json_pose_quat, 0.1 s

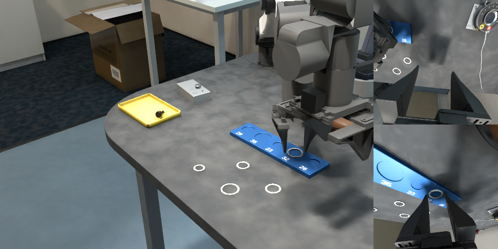R 351 132 23, 17 27 -95, -84 55 1, 38. L 398 297 128, 4 2 -100, -2 100 2, 75. Camera 926 735 535, -42 -77 -48, -86 51 -7
{"right": {"position": [0.351, 0.132, 0.023], "rotation": [0.139, -0.470, 0.868, 0.078], "gripper": 0.038}, "left": {"position": [0.398, 0.297, 0.128], "rotation": [0.020, -0.008, 1.000, 0.008], "gripper": 0.075}}

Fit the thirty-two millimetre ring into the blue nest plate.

{"right": {"rotation": [0.137, -0.470, 0.868, 0.077], "gripper": 0.046}}
